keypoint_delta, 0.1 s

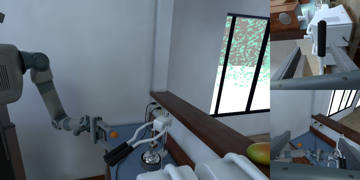R -420 -76 460, 54 36 76, 81 2 -58, 128. L -95 377 542, 63 -11 -77, 4 99 -11, 76. Camera 751, 1 27 96, 100 -3 0

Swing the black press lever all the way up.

R500500500 L534501460491502501490539478
